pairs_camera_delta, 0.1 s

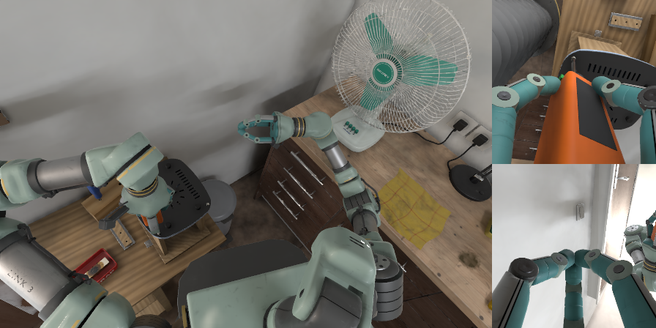R -9 -106 850, -99 3 -14, 14 46 -88, 0, tips 0 -7 147, 6 5 148, -7 4 147. L -218 118 674, -14 53 84, -98 -21 -3, 39, tips 0 29 146, 23 -11 146, -23 -17 146. Base. Camera 1066, 13 -54 -83

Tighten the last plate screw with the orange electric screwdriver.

R: position x=+0 y=+0 z=+0 thumb thumb_x=+0 thumb_y=+4 thumb_z=-2 index index_x=-7 index_y=-3 index_z=-3 middle middle_x=+4 middle_y=-2 middle_z=-2 | L: position x=-1 y=+4 z=+7 grip=-15 thumb thumb_x=+0 thumb_y=-27 thumb_z=-12 index index_x=-33 index_y=+15 index_z=-21 middle middle_x=+31 middle_y=+23 middle_z=-21 | base forward=+0 left=+0 turn_left=+0.0
